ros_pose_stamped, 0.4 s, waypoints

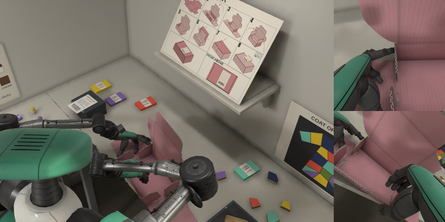R 380 18 902, 7 -3 -100, 94 -33 8, 40, tips 15 19 125, 21 74 126, 4 74 125, -12 75 122, -28 76 109. L 524 127 823, -18 -45 -87, -98 10 15, 96, tips -12 26 110, 59 -117 111, 4 -153 102, -8 -67 117, -38 -123 85. Base. Camera -201 -534 1972, 60 42 -68, 57 -82 0
right_pose: {position: {x: 0.3801, y: 0.0180, z: 0.9021}, orientation: {x: 0.816, y: 0.577, z: 0.022, w: 0.032}}
right_gripper: {position: 0.0398}
right_thumb: {thumb_x: 0.0153, thumb_y: 0.0195, thumb_z: 0.1245}
right_index: {index_x: 0.0213, index_y: 0.0741, index_z: 0.1257}
right_middle: {middle_x: 0.0038, middle_y: 0.0744, middle_z: 0.1253}
right_ring: {ring_x: -0.0125, ring_y: 0.0750, ring_z: 0.1218}
right_little: {little_x: -0.0280, little_y: 0.0763, little_z: 0.1093}
left_pose: {position: {x: 0.5242, y: 0.1268, z: 0.8229}, orientation: {x: 0.663, y: -0.705, z: 0.106, w: 0.229}}
left_gripper: {position: 0.0960}
left_thumb: {thumb_x: -0.0119, thumb_y: 0.0258, thumb_z: 0.1099}
left_index: {index_x: 0.0589, index_y: -0.1173, index_z: 0.1114}
left_middle: {middle_x: 0.0042, middle_y: -0.1533, middle_z: 0.1017}
left_ring: {ring_x: -0.0083, ring_y: -0.0674, ring_z: 0.1167}
left_little: {little_x: -0.0380, little_y: -0.1234, little_z: 0.0845}
base: {forward: 0.0000, left: 0.0000, turn_left: 0.000}

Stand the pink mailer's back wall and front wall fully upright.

right_pose: {position: {x: 0.3839, y: 0.0176, z: 0.8612}, orientation: {x: 0.819, y: 0.573, z: 0.022, w: 0.032}}
right_gripper: {position: 0.0249}
right_thumb: {thumb_x: 0.0154, thumb_y: 0.0277, thumb_z: 0.1246}
right_index: {index_x: 0.0213, index_y: 0.0651, index_z: 0.1257}
right_middle: {middle_x: 0.0038, middle_y: 0.0670, middle_z: 0.1253}
right_ring: {ring_x: -0.0125, ring_y: 0.0671, ring_z: 0.1218}
right_little: {little_x: -0.0271, little_y: 0.0689, little_z: 0.1093}
left_pose: {position: {x: 0.5227, y: 0.1260, z: 0.8153}, orientation: {x: 0.662, y: -0.704, z: 0.101, w: 0.235}}
left_thumb: {thumb_x: -0.0125, thumb_y: 0.0260, thumb_z: 0.1099}
left_index: {index_x: 0.0588, index_y: -0.1167, index_z: 0.1116}
left_ring: {ring_x: -0.0171, ring_y: -0.0772, ring_z: 0.1213}
left_little: {little_x: -0.0379, little_y: -0.1234, little_z: 0.0845}
base: {forward: -0.0001, left: -0.0002, turn_left: -0.001}
